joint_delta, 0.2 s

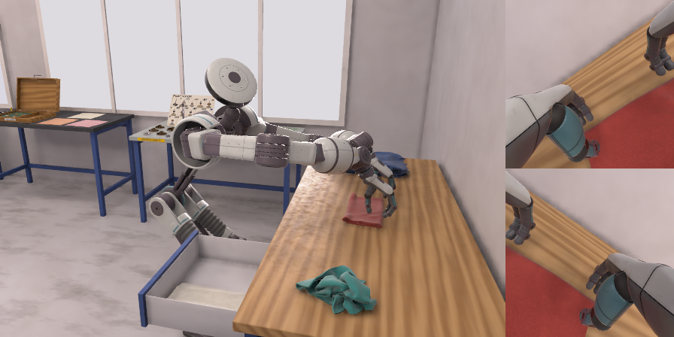R joints 134 29 -108 93 68 -60 66, 854 -21 863, -8 -1 -100, 99 12 -8, 43, tips 21 26 153, 30 90 154, 6 90 154. L joints 97 43 -57 101 46 -88 53, 829 201 861, -8 -1 -100, -99 -11 8, 44, tips 21 -26 153, 30 -90 154, 6 -90 155. Torso joints 322. Base. Camera 1018 -1728 1587, -38 87 -31, 92 40 0

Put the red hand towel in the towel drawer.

R502496495492503505498501t500500500m500501500 L503497499492499500496500t500500500i500500500m500500500 T498 B500500500
